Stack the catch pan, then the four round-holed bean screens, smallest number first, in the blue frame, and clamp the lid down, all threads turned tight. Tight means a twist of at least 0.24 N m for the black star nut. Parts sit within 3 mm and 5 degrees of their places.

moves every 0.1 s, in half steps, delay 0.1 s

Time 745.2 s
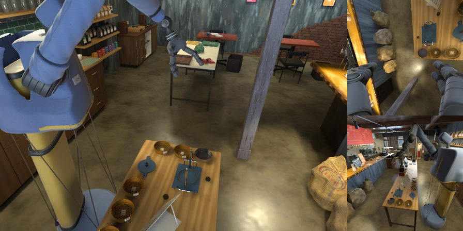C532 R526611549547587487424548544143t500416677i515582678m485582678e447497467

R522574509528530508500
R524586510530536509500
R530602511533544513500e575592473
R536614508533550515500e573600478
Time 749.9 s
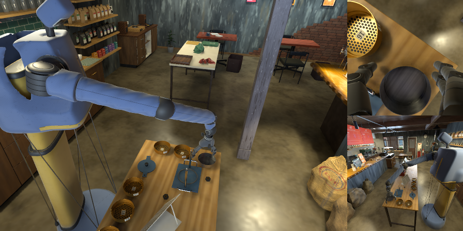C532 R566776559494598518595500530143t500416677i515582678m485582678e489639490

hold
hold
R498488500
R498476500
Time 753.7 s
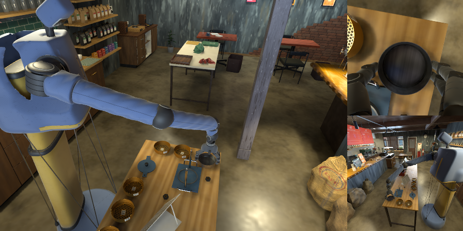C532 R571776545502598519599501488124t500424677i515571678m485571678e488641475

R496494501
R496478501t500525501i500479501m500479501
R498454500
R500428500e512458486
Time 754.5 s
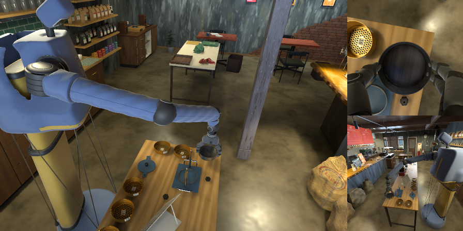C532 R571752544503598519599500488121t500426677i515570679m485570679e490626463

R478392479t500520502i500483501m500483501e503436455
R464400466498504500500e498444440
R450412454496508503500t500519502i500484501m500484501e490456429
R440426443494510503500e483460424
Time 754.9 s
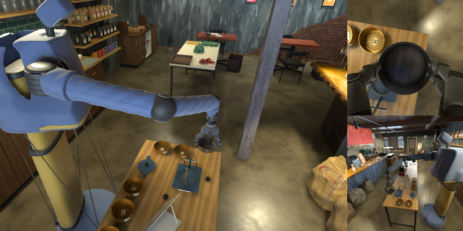C532 R565733539504598518599499486121t500425677i515570679m485570679e490615452

R432442434494512503500e478470418
R427452429494512503500e474474417
R423464428495512505500
R423476426495512505500
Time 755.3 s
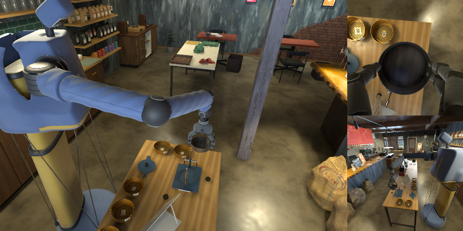C532 R551722525504599514597499477122t500425677i515570679m485570679e484607433

R423496428492514503500
R433532436494512503500e470514442
R445564450496506503500
R464590469
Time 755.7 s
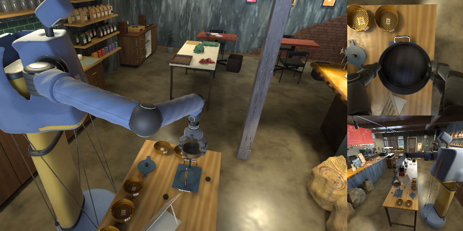C532 R535727509504599510595499468122t500425677i515570679m485570679e475609415

R484602487
R491610497500500502500e500562514
R494606501e504558522
R494596503e501558520
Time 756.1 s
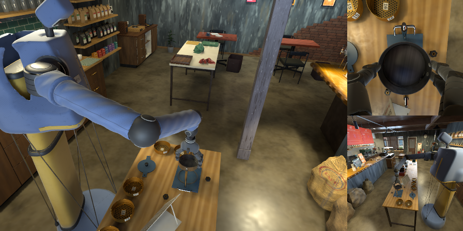C532 R533750507502599510595501468122t500425677i515570679m485570679e475621417

R494586501e499554518
R496570501e499546516
R498550500e500532514
R498528500e499522508
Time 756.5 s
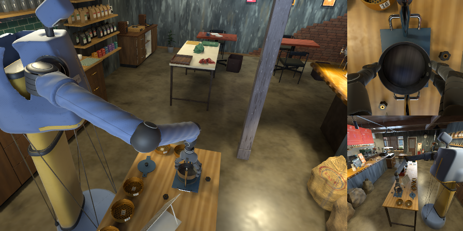C532 R533765507502599510595501468122t500425677i515570679m485570679e475629420

R498512502
hold
hold
hold
hold
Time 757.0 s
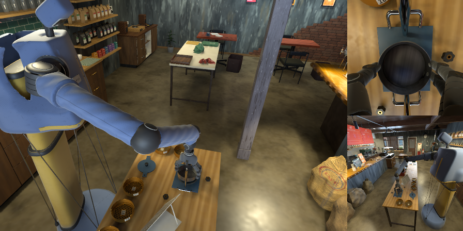C532 R533769507503599510595500468122t500425677i515570679m485570679e475632421

hold
R501500504
R503506506
R503506508
R501504508
R499502508
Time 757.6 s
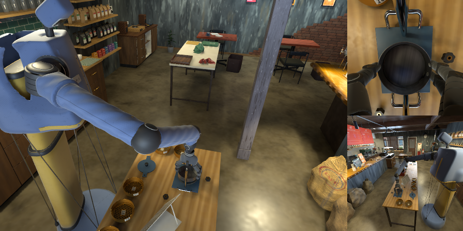C532 R534770507503599510595500468122t500425677i515570679m485570679e475633422

R499502506502502500500
R498502502506502499500
R496506499510500496500
R495506497510500496500
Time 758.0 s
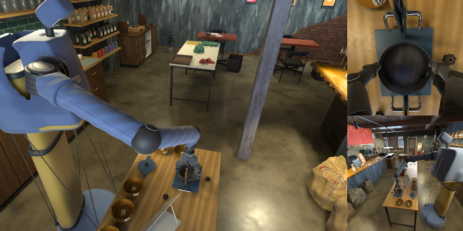C532 R534772508503599512595501468122t500425677i515570679m485570679e475634422

R497504494510500496500
R497500496
hold
hold
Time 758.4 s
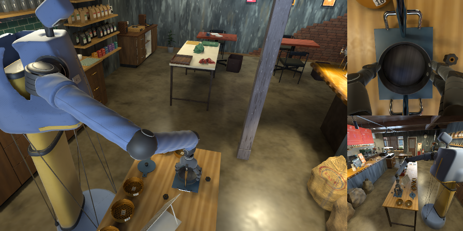C532 R534773507505598518595501468122t500425677i515570679m485570679e472636417

hold
R498498500t500509502i500492501m500492501
Rt500499500i500500501m500500501
Rt500499500i500502500m500502500
Rt500498500i500503500m500503500
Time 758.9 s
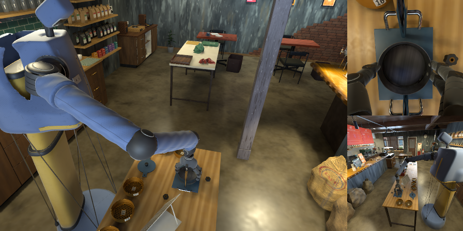C532 R534773507505598518595501468125t500423677i515571679m485571679e472636417

Rt500497500i500503500m500503500
Rt500494500i500508500m500508500
Rt500493500i500509500m500509500
R496496503t500496499m500507499
Ri500503499
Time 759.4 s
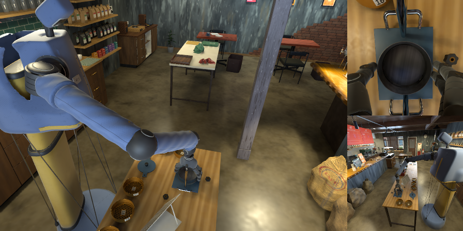C532 R534774507505598518595501468142t500416677i515581679m485580679e472636417

hold
Rm500501500
Ri500501500
R498484502
R499460504t500500501
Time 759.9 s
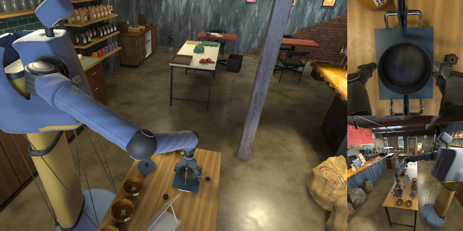C532 R534773507505598518595501468144t500416676i515582678m485582678e472636417

R501438518500498500500e508468499
R503424544500492500500e519462517
R508430572500486500500e532466543
R510452594502478500500e540482568
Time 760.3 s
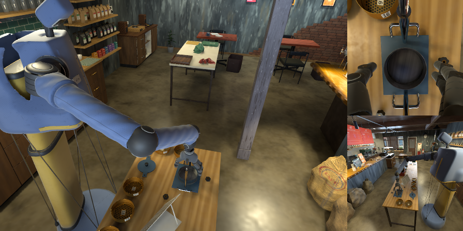C532 R534762512505598518595500470144t500416677i515583678m485582678e473630417

R508476610502472502500e540496585
R509492612502472502500e540504597
R500502611502472500500e534510596
R484506610502468500500e527512591
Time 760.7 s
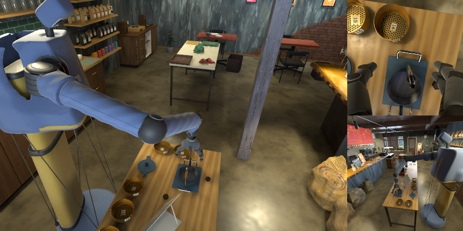C532 R537756536501598520600501491144t500416677i515583678m485582678e484628438

R463510604502466500500e522512582
R445510594504466497500e517510568
R429508585504468499500
R415508573502470500500
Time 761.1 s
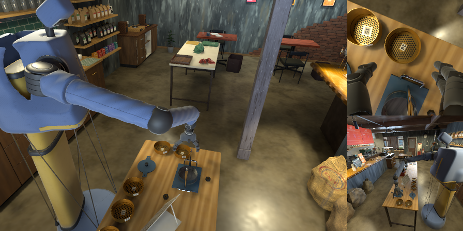C532 R528759558496598522599501516144t500416677i515583678m485582678e487629453

R405510565502472500500
R402510557502474500500e503512530
R399508549502478502500e503510528
R398508543502480502500e499516520
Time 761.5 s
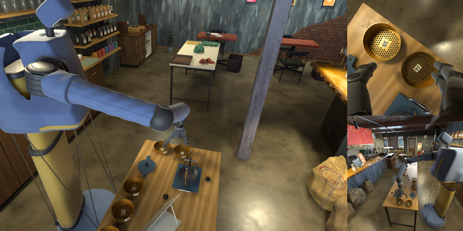C532 R508762571492597521593500536144t500416677i515583678m485582678e488632460

R407506536502482500500e499516516
R423506525502484500500
R446502517500488502500
R467502512500492502500
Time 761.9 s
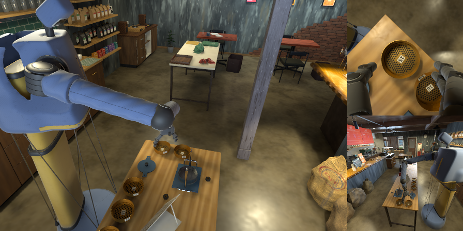C532 R490764578489597521588499547144t500416677i515583678m485582678e488635463

R483498507
R492498503
hold
hold
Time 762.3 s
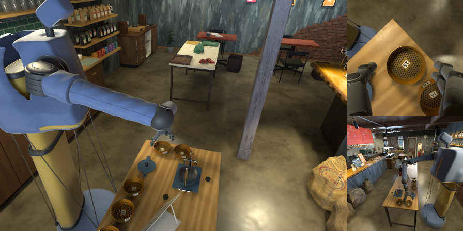C532 R487764579488597521587500549144t500416677i515583678m485582678e488635463

hold
R499516504
R501534506
R501550504e494528515
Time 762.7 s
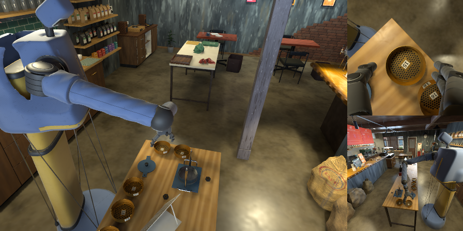C532 R488768579488597521587500549144t500416677i515583678m485582678e488638464

R500552502
R498542500
R496526501
R496510501
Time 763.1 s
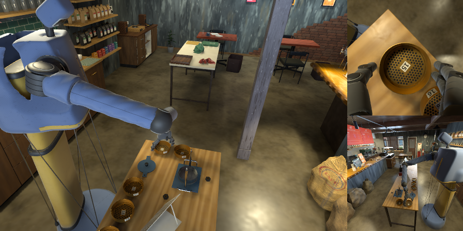C532 R488776579488597521587500549144t500416677i515583678m485582678e487642466

hold
hold
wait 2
R500500502
hold
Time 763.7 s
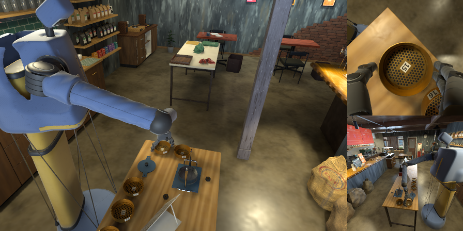C532 R488777579488597521587500549144t500416677i515583678m485582678e486643466

hold
hold
Rt500508500i500492500m500492500
Rt500512500i500488500m500488500
Ri500488500m500489500
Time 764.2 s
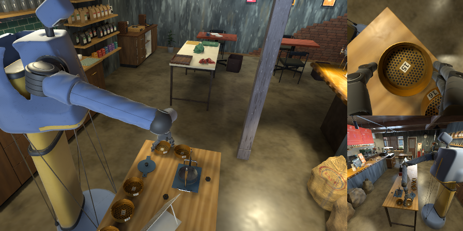C532 R488777579488597521587500549135t500420677i515578678m485578678e486643467

Rt500507500i500496500m500496500
Rt500498501i500498501
Rt500507503i500491502m500491502
Rt500518503i500483502m500483502
Rt500522503i500482502m500482502
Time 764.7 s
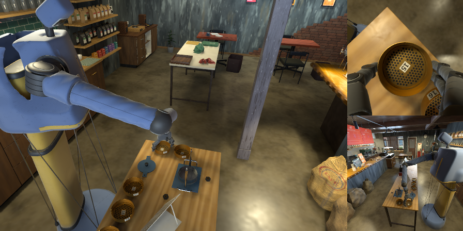C532 R488777579488597521587500549125t500424678i515572679m485572678e486643467

R498488500500504500500t500525501i500480501m500480501
R497470496498508500500
R502450486498514498500e504474473
R505434469498520498500e502466453
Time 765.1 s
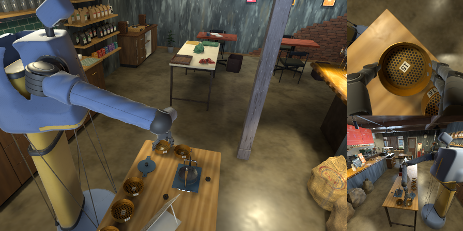C532 R488774579489597521589500545121t500426678i515570679m485570679e487641463

R508428448498522500500e499462433
R511430431498522500500e495458422
R513436421498520500500e490458415
R514438416498518500500e485458413
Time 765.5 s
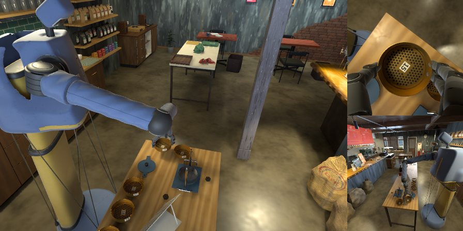C532 R490759566493597522595500530121t500426678i515570679m485570679e485632447

R516442414496518503500e482462414
R520444414496520501500e478464416
R527446416496522501500t500523501e477460421
R533444419498522500500e476456427
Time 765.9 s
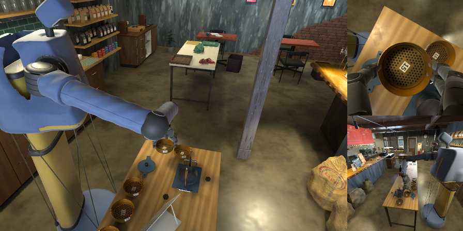C532 R494749549496598521598500518121t500426678i515570679m485570679e482625433

R542442424498522500500
R547444427496522501500
R556444432496522501500t500522502i500482501m500482501
R563444439496522501500
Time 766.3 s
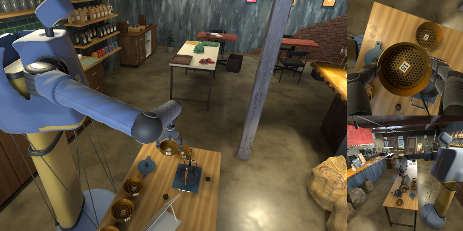C532 R502737532499598520600501501121t500426677i515570679m485570679e476617418

R567444442496522501500t500521502i500483501m500483501e484462466
R572448447496524501500e490466479
R574464447496526499500e491480483
R573488449496528499500e494496491
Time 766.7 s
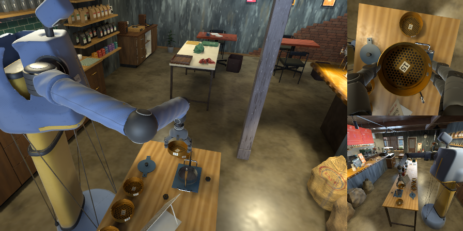C532 R519725517502598518598501481122t500425677i515570679m485570679e472608409

R563522455496524499500e497510496
R549560465498512498500e501534506
R529588479e502548510
R511598492500500498500e502552514
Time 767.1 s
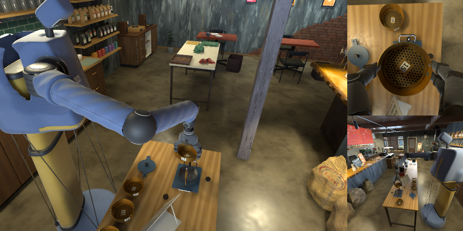C532 R532733508504599516595501468122t500426677i515570679m485570679e472613410

R498600500e503558518
R496590503e501556516
R494576503e501550516
R494560503e500540514
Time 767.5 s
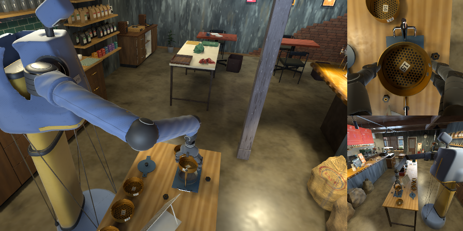C532 R533754507504599516595501468122t500426677i515570679m485570679e473624414

R496538503e499524508
R494520503
R498506502
R498498502
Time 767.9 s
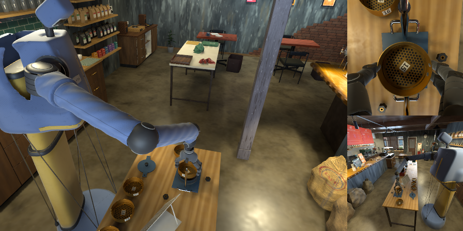C532 R533762507505599516595501469122t500425677i515570679m485570679e473627415

hold
hold
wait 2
R500502500
R502506500
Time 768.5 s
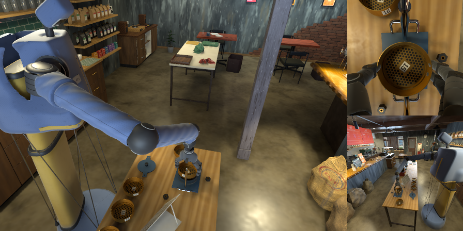C532 R533762507505599516595500469122t500425677i515570679m485570679e473627415

R501506504
R499502508
R499502508
R499502504502500498500
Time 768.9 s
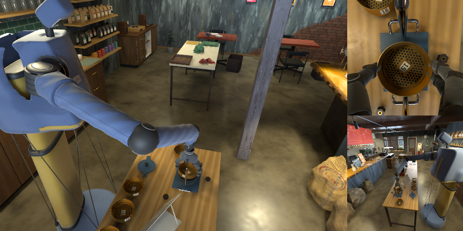C532 R534764508505599516595500469122t500425677i515570679m485570679e473629416

R496504503506500497500
R496506499508500497500
R497506496510500496500
R497504496510500496500
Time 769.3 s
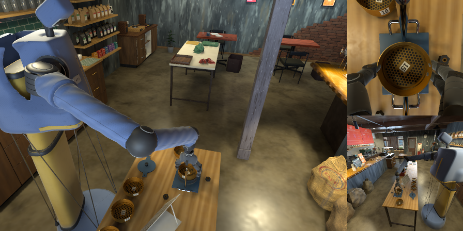C532 R534766508507598520595500469122t500425677i515570679m485570679e472630414

hold
R498498500
hold
Ri500484501m500484501
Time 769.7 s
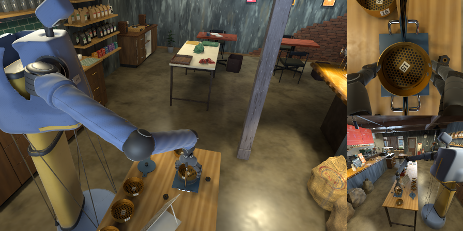C532 R534767508508597523595500469122t500425677i515570679m485570679e470632411

Rt500515502i500488501m500488501
Rt500505501i500496500m500496500
Rt500499500i500501500m500501500
Rt500498500i500502500m500502500
Rt500497500i500503500m500503500
Rt500496500i500504500m500504500
R496498503t500492500i500509500m500509500
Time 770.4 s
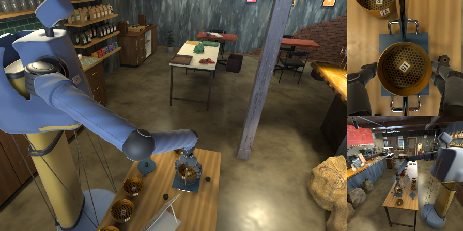C532 R534767507508597523595500469130t500421677i515574679m485574679e470632411

Rt500494500
Rt500497500m500506500
Ri500502500
hold
hold
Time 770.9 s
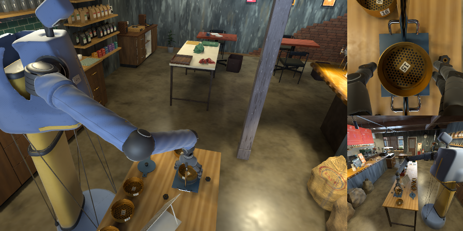C532 R534767508508597523595500469144t500416677i515582678m485582678e470632411

R498494500
R498474502
R499450504e501476492
R498426511e505462493
R496414523500500500500e508458497
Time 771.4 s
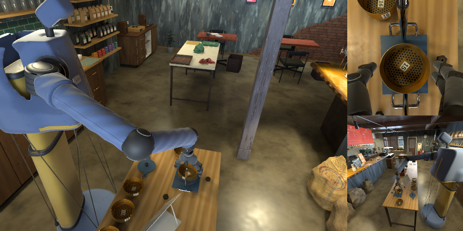C532 R534762508508597523595500468144t500416677i515582678m485582679e469629410

R493414546502498500500e511464506
R490424564502496502500e518474521
R488448583504494501500e525490538
R488472595506492499500e526504546
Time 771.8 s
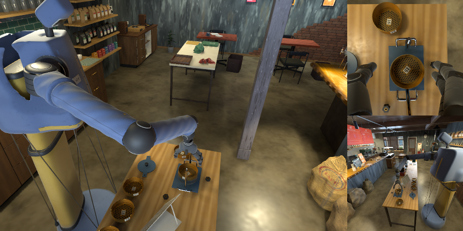C532 R533744518508596525595500470144t500416677i515582678m485582679e473621413

R484492600506490499500e527514554
R485502602506490499500e526520557
R485510602506492499500e527524564
R484516600506494499500e523530563
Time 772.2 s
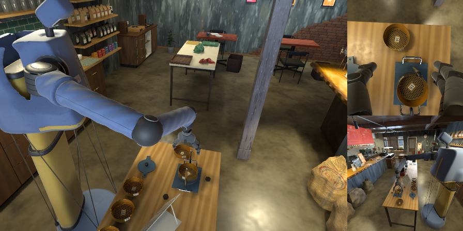C532 R530742537507595529597500476144t500416677i515582678m485582679e478623422

R484522598506494499500e521532565
R486532596508492499500e517538564
R486550584508490497500e509548555
R489562567508490497500e501554544
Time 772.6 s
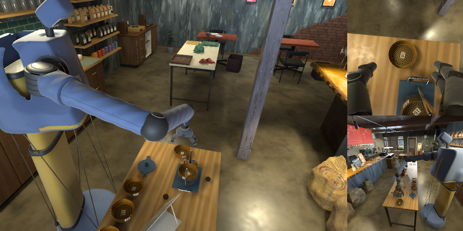C532 R528748558505594533598501481144t500416677i515582678m485582679e483629437

R491564540508492497500e497550529
R497554519508494497500e492542512
R497536505e492528503
R498518500
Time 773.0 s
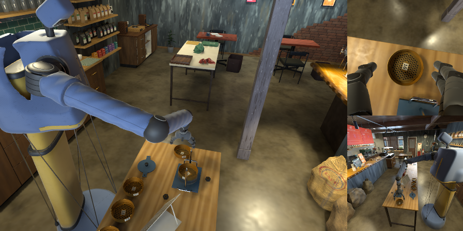C532 R526761568504592538599500488144t500416677i515582678m485582679e483638444

R496506501
R496502501500500500500
hold
hold
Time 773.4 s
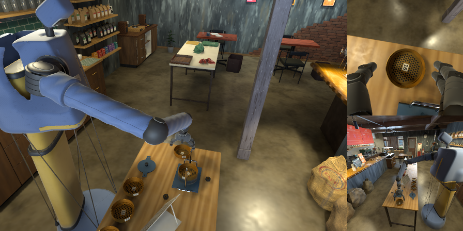C532 R526764568504592539599500488144t500416677i515582678m485582679e482640444

R500516500
R500534500500498500500
R498550502
R499550504e495530517
